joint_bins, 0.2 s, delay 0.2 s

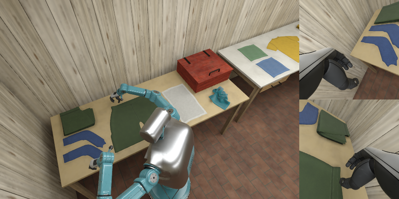R joints 75 44 -44 78 56 -75 14, 663 -331 939, 0 0 -100, 99 13 0, 37, tips 15 22 124, 21 73 125, 4 76 125. L joints 142 67 -98 132 88 -98 84, 421 286 1093, -4 -4 -100, -92 -38 6, 37, tips 16 -22 124, 21 -73 125, 4 -75 125. Torso joints 233. Base. Camera -72 514 2299, 26 -56 -78, -93 -37 -4

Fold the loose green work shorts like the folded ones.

128 127 128 124 129 130 124 116 128 128 128 128 128 128 128 128 128 126 127 122 129 125 149 107 114 128 128 128 128 128 128 128 128 128 128 128 128 128
